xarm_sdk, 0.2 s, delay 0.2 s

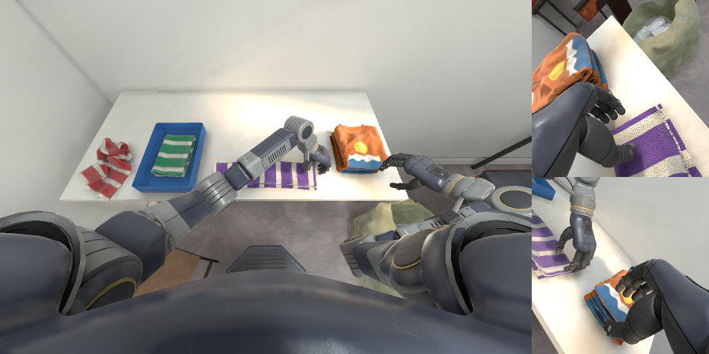R 359 -389 176, 32 19 -93, 81 46 37, 44, tips 15 17 125, 21 76 125, 4 76 126, -13 77 122, -28 79 109. L 451 -191 54, 0 10 -100, 1 99 10, 45, tips 15 -17 125, 21 -77 125, 4 -77 126, -12 -77 122, -28 -80 109. Base. Head 0 62. Camera 98 -3 666, 47 0 -88, 0 -100 0
right.set_servo_cartesian([359.3, -388.6, 176.3, 158.1, -0.2, 119.7])
right.set_gripper_position(392)
right.move_thumb(15.0, 17.0, 124.7)
right.move_index(20.7, 76.3, 125.4)
right.move_middle(3.9, 76.3, 125.8)
right.move_ring(-12.7, 76.9, 121.8)
right.move_little(-27.8, 78.8, 109.4)
left.set_servo_cartesian([451.1, -190.5, 53.6, 174.3, 0.0, 179.3])
left.set_gripper_position(403)
left.move_thumb(14.7, -16.6, 124.5)
left.move_index(20.8, -76.9, 125.3)
left.move_middle(3.7, -77.2, 125.7)
left.move_ring(-12.1, -77.4, 121.8)
left.move_little(-27.7, -79.7, 109.0)
base.move(0.0, 0.0, 0.0)
head.move(-0.1, 61.9)

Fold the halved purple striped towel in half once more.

right.set_servo_cartesian([359.2, -389.2, 176.3, 158.2, -0.1, 119.8])
right.set_gripper_position(394)
right.move_middle(3.8, 75.9, 126.2)
left.set_servo_cartesian([451.3, -192.1, 51.6, 174.5, 0.1, 179.1])
left.set_gripper_position(400)
left.move_thumb(14.8, -16.3, 124.5)
left.move_index(20.5, -76.2, 125.6)
left.move_middle(3.7, -77.3, 125.7)
left.move_ring(-12.1, -77.5, 121.8)
left.move_little(-27.6, -79.9, 109.0)
base.move(0.0, 0.1, 0.0)
